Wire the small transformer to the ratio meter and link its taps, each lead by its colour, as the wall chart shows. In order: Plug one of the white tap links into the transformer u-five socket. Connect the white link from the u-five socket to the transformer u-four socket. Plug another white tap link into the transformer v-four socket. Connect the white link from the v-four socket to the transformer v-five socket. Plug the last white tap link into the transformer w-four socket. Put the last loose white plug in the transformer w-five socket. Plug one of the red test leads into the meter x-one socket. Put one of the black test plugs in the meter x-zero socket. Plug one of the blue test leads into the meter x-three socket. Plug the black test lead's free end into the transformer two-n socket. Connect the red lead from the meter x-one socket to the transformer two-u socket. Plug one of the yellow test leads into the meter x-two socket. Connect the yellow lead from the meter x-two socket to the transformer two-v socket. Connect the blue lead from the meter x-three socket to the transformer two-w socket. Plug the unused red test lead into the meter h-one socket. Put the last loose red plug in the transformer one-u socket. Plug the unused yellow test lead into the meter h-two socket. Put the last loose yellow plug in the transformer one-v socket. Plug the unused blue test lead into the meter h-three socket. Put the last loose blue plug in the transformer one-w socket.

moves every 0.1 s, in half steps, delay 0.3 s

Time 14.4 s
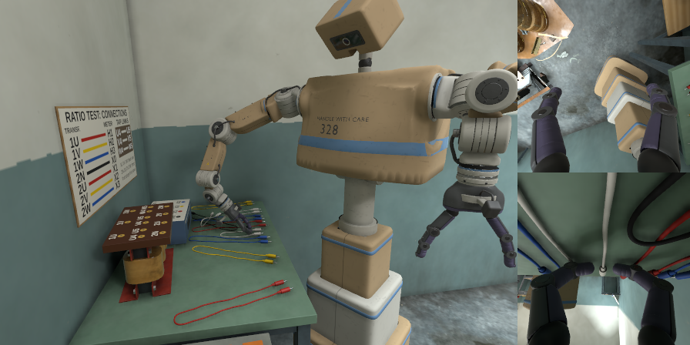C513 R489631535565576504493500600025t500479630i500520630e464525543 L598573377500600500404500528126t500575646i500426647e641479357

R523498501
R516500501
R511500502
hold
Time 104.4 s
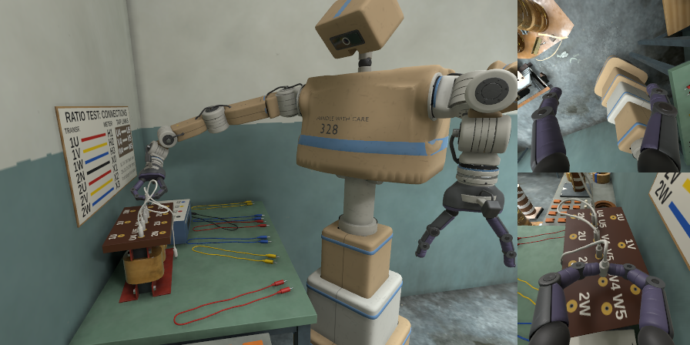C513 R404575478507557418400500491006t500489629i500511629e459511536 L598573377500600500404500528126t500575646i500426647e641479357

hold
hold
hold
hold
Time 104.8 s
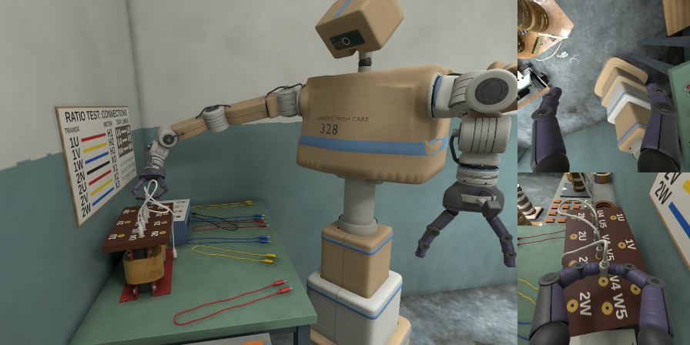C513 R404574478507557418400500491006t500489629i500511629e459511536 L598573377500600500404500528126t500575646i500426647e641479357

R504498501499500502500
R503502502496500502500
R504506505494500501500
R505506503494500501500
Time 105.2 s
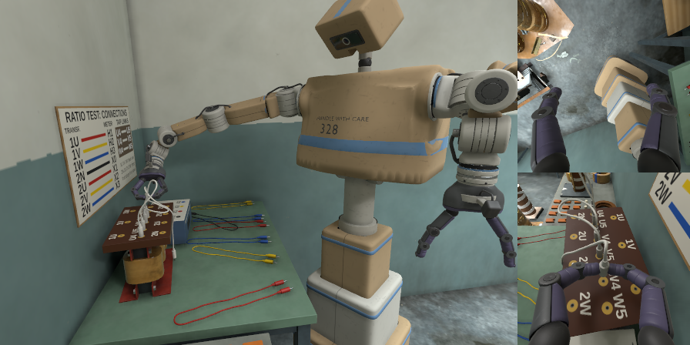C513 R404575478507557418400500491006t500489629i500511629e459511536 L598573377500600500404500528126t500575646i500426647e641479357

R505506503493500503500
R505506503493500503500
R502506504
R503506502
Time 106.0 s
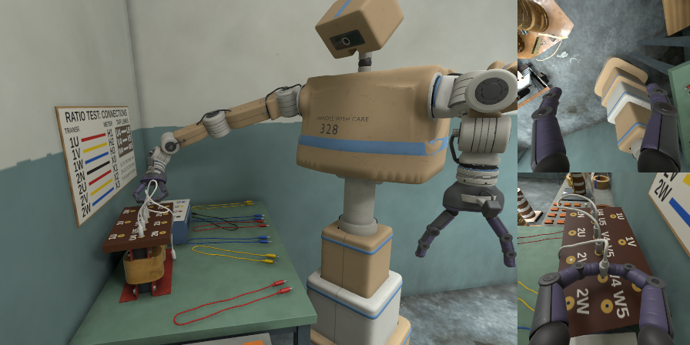C513 R404578480506552415400498491006t500489629i500511629e460516535 L598573377500600500404500528126t500575646i500426647e641479357

R504508501
R504508501
R504510501
R504510501
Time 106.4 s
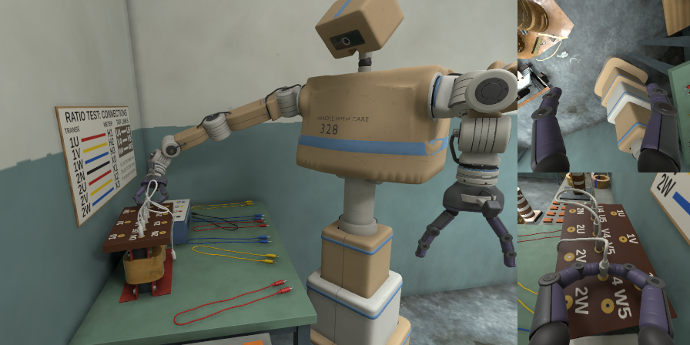C513 R404581480506552415400497491006t500489629i500511629e460519533 L598573377500600500404500528126t500575646i500426647e641479357

R504512501
R506512502
R504516501
R503516502
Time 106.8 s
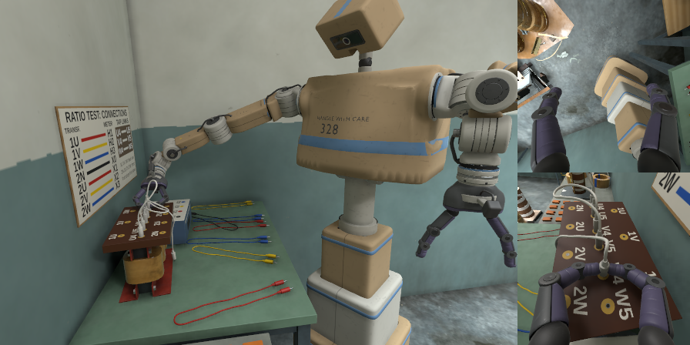C513 R404583479506552415400497491006t500489629i500511629e461522530 L598573377500600500404500528126t500575646i500426647e641478357

R507516505
R503496502500500500500
hold
hold
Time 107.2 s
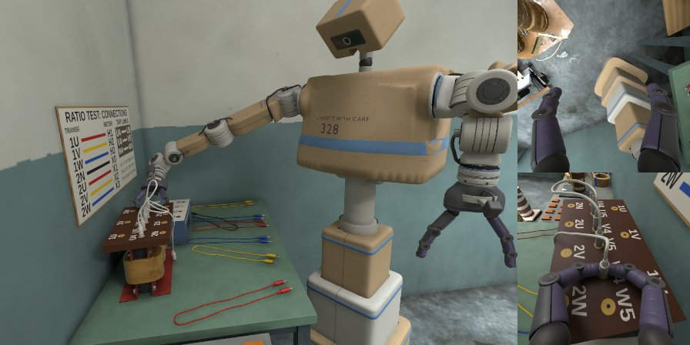C513 R404584479506552415400496491006t500489628i500511629e462525527 L599573377500600501404500528126t500575646i500426647e641478357

hold
hold
hold
R503496502
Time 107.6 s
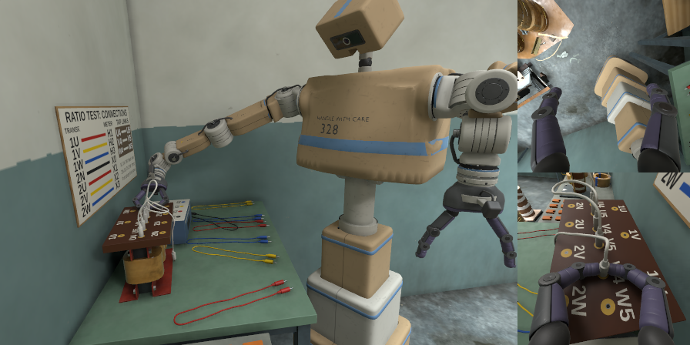C513 R404584479507552415401497490006t500489629i500511629e462524528 L598573377500600500404500528126t500575646i500426647e641479357

hold
hold
hold
R504496501
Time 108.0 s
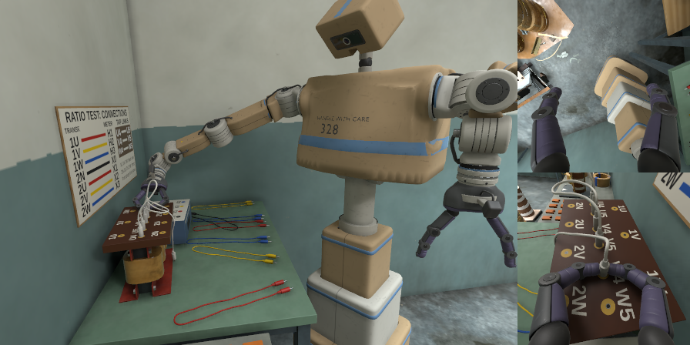C513 R404584479506552415401496491006t500489629i500511629e461524528 L598573377500600500404500528126t500575646i500426647e641479357

hold
hold
hold
Rt500509494i500484491
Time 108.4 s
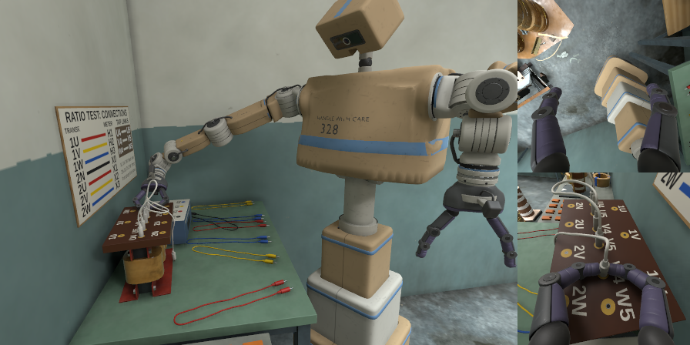C513 R404584479506552415400496491006t500489629i500511629e461523529 L598573377500600500404500528126t500575646i500426647e641479357

Rt500502499i500496499
Rt500498500i500501500
Rt500497500i500503500
Rt500493501i500507500
Rt500492501i500509500
Ri500507501
Rt500498500i500503501
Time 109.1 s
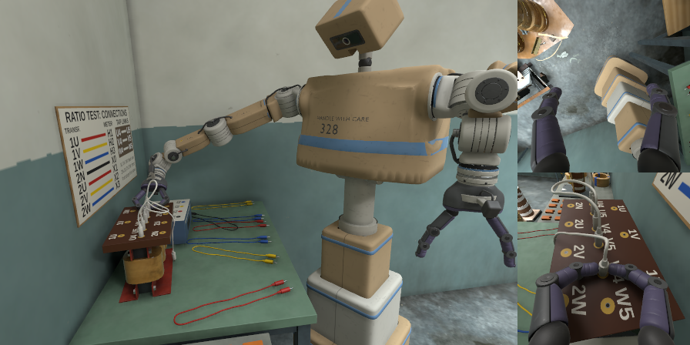C513 R404584479506552415400496491014t500484629i500515630e461523529 L598573377500600500404500528126t500575646i500426647e641479357

hold
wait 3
R505494503
R504490508
R504482512
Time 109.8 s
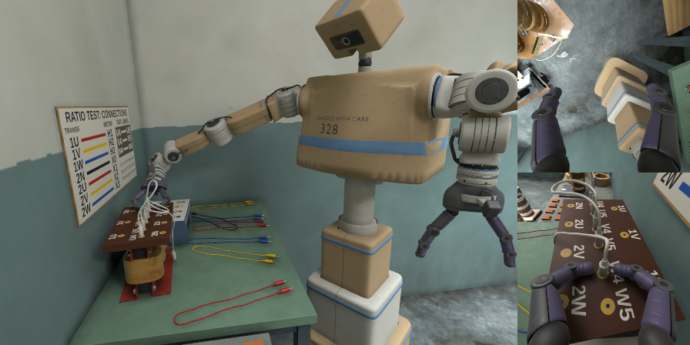C513 R404584479506552415400496491025t500479630i500521631e461523529 L598573377500600500404500528126t500575646i500426647e641479357

R504472522
R506462531
R507452536499500502500
R515450532492498504500
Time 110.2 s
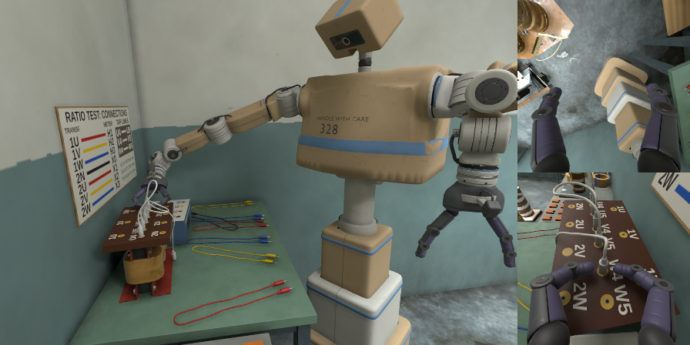C513 R404582481506552415400496491025t500479630i500521631e461522531 L598573377500600500404500528126t500575646i500426647e641479357

R532460524486494510500
R548476511484492516500
R556494497484494520500
R560506488481496524500e544518577
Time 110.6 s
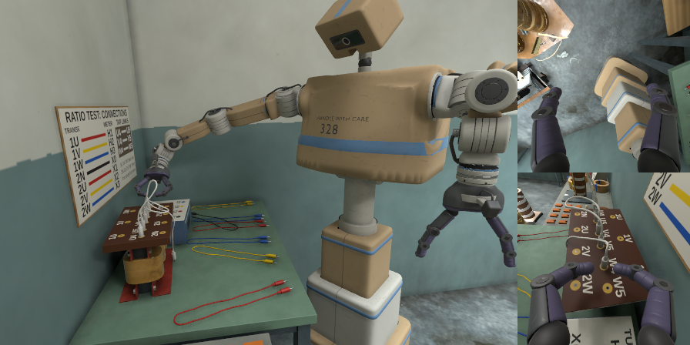C513 R405573488505549413401493491025t500479630i500521631e461514542 L598573377500600500404500528126t500575646i500426647e641479357

R565514479480500522500
R570518473478506521500
R573524472476512520500
R575536472477522516500
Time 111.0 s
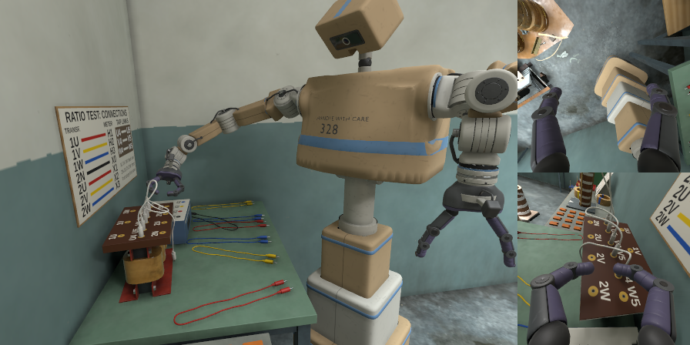C513 R416573487502539408403477488025t500479630i500521631e468515561 L598573377500600500404500528126t500575646i500426647e641479357

R579556474478534511500
R567572483482542505500
R552586492487548498500e556596492
R536590498493550493500e559596482
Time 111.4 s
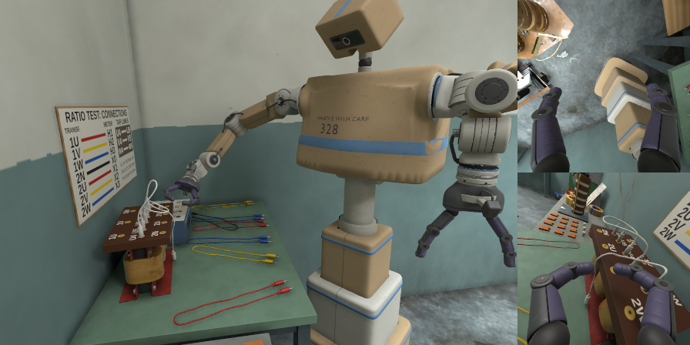C513 R431580480487525404407464504025t500479630i500521631e476519569 L598573377500600500404500528126t500575646i500426647e641479357

R522592500497552491500
R506586502501554488500
R493576503503554488500
R486566503506552487500
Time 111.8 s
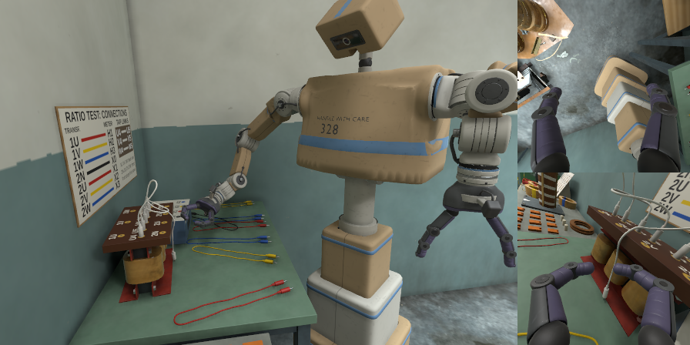C513 R439598479455518412413467537025t500479630i500521631e487537569 L598573377500600500404500528126t500575646i500426647e641479357

R481558504506552487500
R479548502506546487500
R483538500505536489500
R487524501503526492500
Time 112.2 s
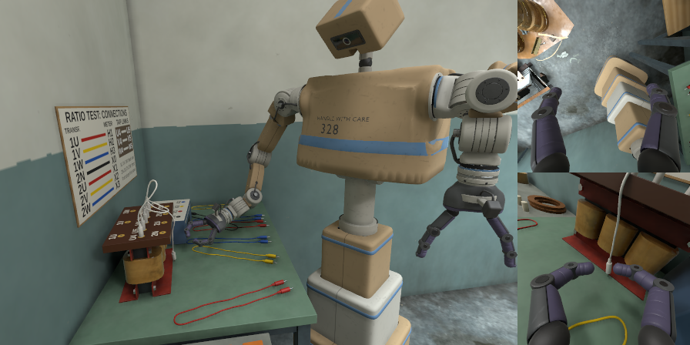C513 R436614480428525436431473567025t500479630i500521631e500554561 L598573377500600500404500528126t500575646i500426647e641479357

R494514501503516495500
R497504501501508498500
R500500500
hold
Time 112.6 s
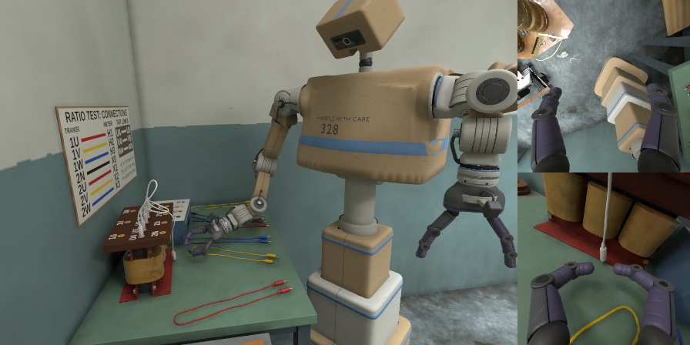C513 R432622481417532455447474581025t500479630i500521631e506562550 L598573377500600500404500528126t500575646i500426647e641479357

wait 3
R501498503
R498500503
hold
hold
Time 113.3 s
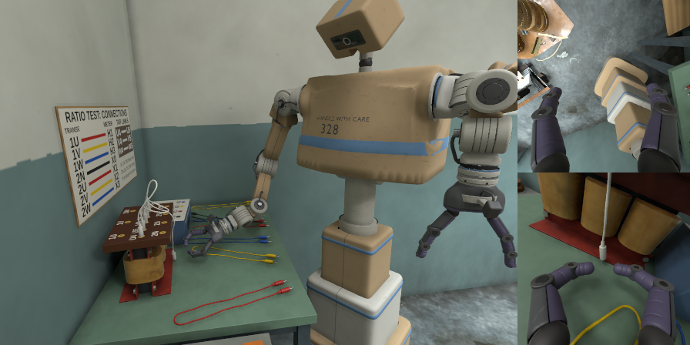C513 R432622481416532457448474582025t500479630i500521631e507563549 L598573377500600501404500528126t500575646i500426647e641479357

hold
R494498498505502496500
R486502493510504492500e478494492
R476504489512506489500
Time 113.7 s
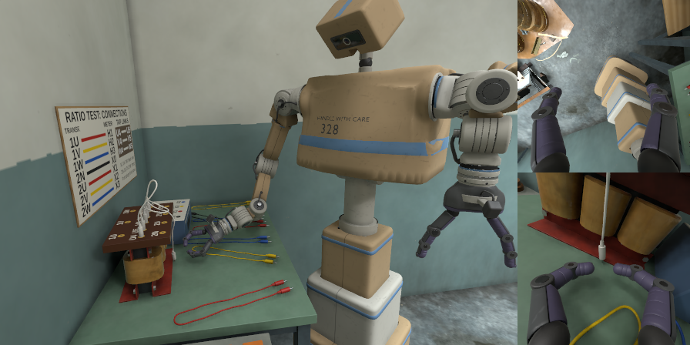C513 R432622481416532457448474582025t500479630i500521631e507563548 L598573377500600501404500528126t500575646i500426647e641479357

R471504485513506487500
R471504482511504491500
R472504484
R478504490
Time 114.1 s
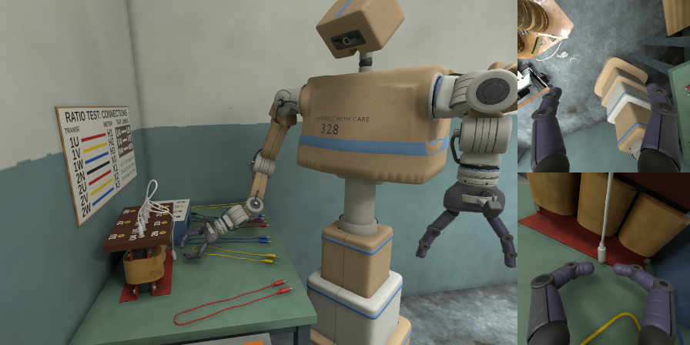C513 R427624479417541463449471581025t500479630i500521631e503562546 L598573377500600500404500528126t500575646i500426647e641479357

R484502491501500498500
R490500493
R495500497
hold
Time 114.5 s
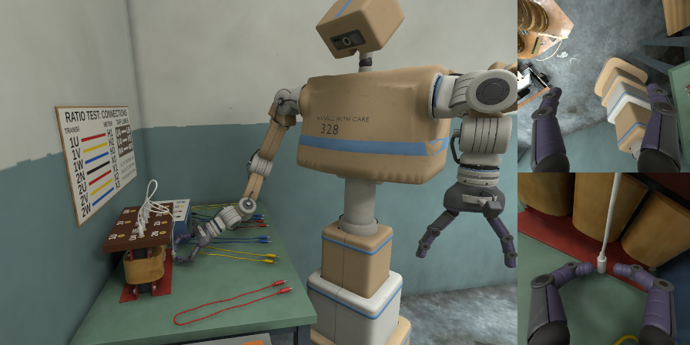C513 R422625476417544465450470581025t500479630i500521631e501562542 L598573377500600500404500528126t500575646i500426647e641479357

R499498502
hold
hold
R502496501
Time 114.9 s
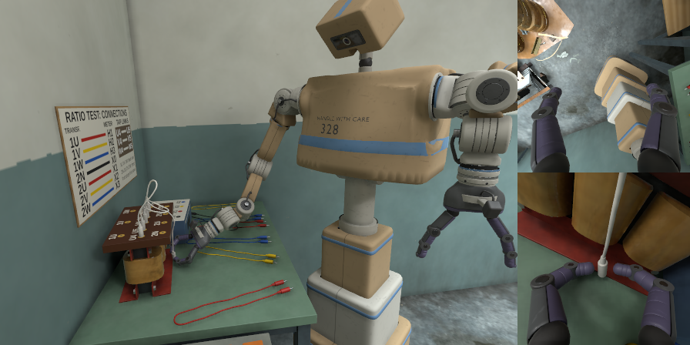C513 R421626475418544465449470581025t500479630i500521631e500562540 L598573377500600500404500528126t500575646i500426647e641479357

hold
Rt500506500i500495500
hold
R501498498t500505500i500495500
Rt500503500i500495500
Ri500495500
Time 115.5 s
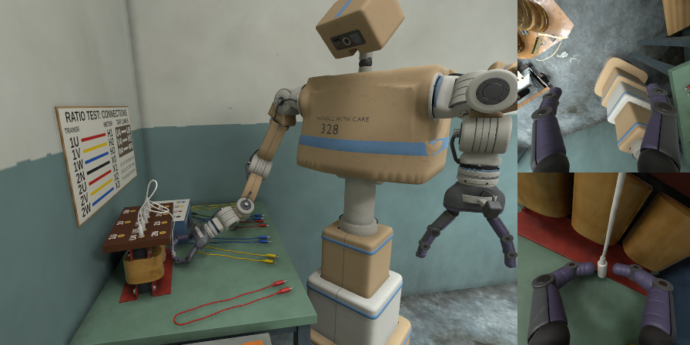C513 R421626475418544465449470581020t500482630i500519631e500562540 L598573377500600501404500528126t500575646i500426647e641479357

R502496501t500502500i500495500
Rt500501500i500498500
Rt500505496i500491494
Rt500511492i500482487
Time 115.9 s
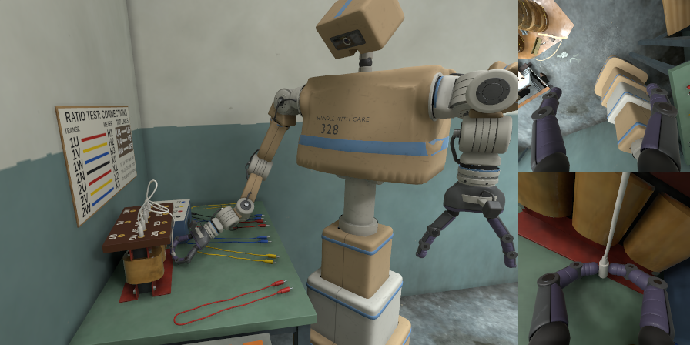C513 R421626475418544465449470581011t500486630i500513631e500562540 L598573377500600501404500528126t500575646i500426647e641479357

R503490502t500516489i500476481
R505482503t500514491i500477484
R508472506t500515491i500477485
R514462507
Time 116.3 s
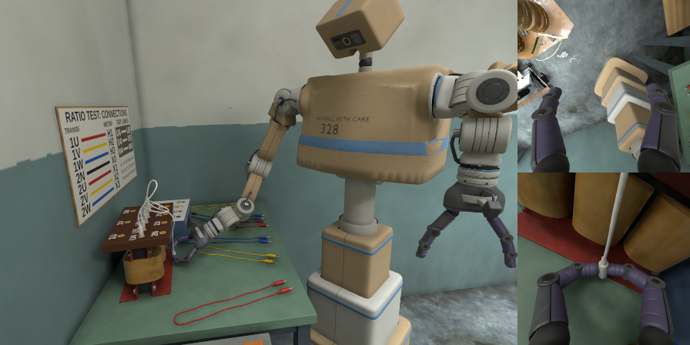C513 R421626475418544465449470581007t500487628i500511629e500562540 L598573377500600501404500528126t500575646i500426647e641479357

R522458510i500477484
R530458513499498502500
R537456516497494505500e501484542
R542452517493488507500
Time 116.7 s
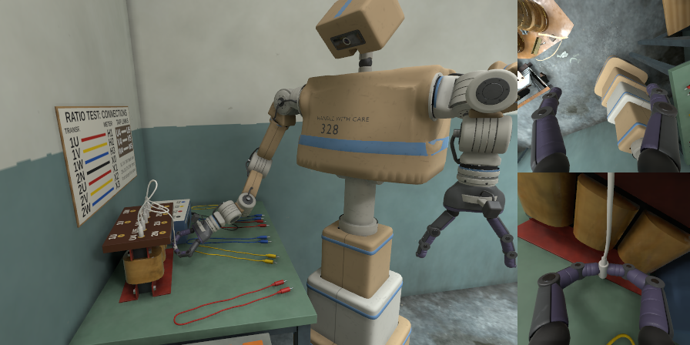C513 R423619476418545465449470581006t500488629i500510629e500561545 L598573377500600501404500528126t500575646i500426647e641479357

R540442520488480511500
R533428523484470516500
R517414521484462520500
R501402520484456520500
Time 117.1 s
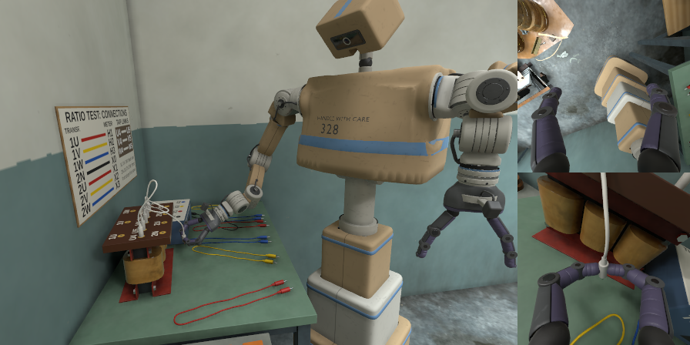C513 R431610479419541458445471578006t500488629i500510629e500557555 L598573377500600501404500528126t500575646i500426647e641479357

R479400517487450515500
R457404514490448508500
R429414515497450498500
R410426518501454488500
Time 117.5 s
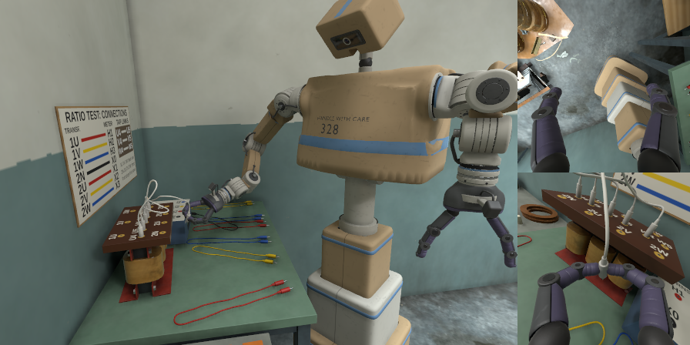C513 R434591482430525433429471564006t500488629i500510629e494543570 L598573377500600501404500528126t500575646i500426647e641479357

R399434523504464476500
R398442529505474467500
R412454529505484467500
R437474525503492471500
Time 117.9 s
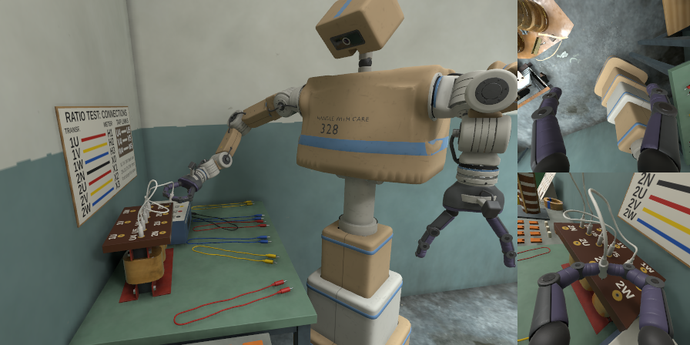C513 R419575485458526413410475536006t500488629i500510629e479518574 L598573377500600500404500528126t500575646i500426647e641479357

R462496513501498477500
R483514503500500486500
R495522497
R501524496
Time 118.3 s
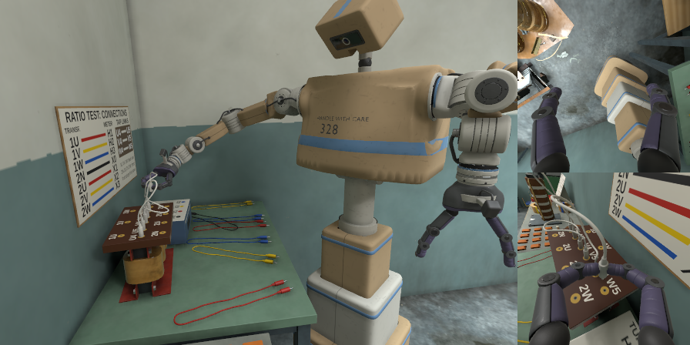C513 R402568490474535410403496526006t500488629i500510629e473516568 L598573377500600500404500528126t500575646i500426647e641479357

R504518498
R503508499
hold
hold
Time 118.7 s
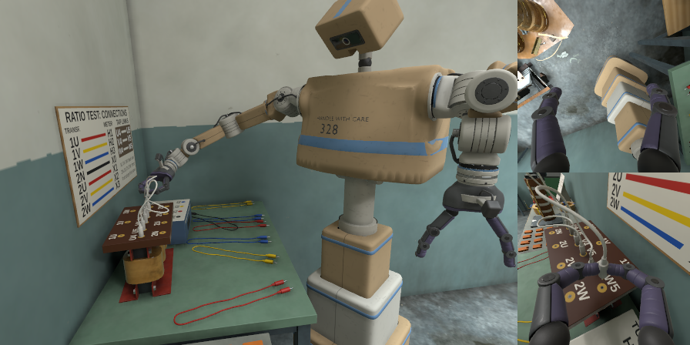C513 R400573490476536410403500526006t500488629i500510629e471520563 L598573377500600500404500528126t500575646i500426647e641479357

hold
hold
hold
R506496499
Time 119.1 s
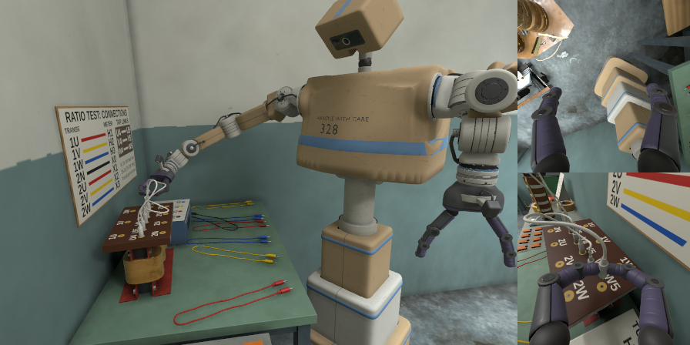C513 R400574489476536410403500526006t500488629i500510629e471521562 L598573377500600500404500528126t500575646i500426647e641479357

hold
R506494499
hold
hold
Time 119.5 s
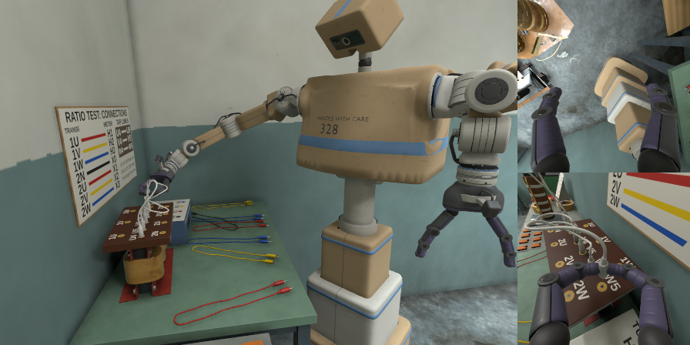C513 R400574489476536410403500526006t500488629i500510629e471521562 L598573377500600500404500528126t500575646i500426647e641479357

R504496501
R505500503499500502500
R505502503496500502500
R505504503496500502500
R505506503496500502500
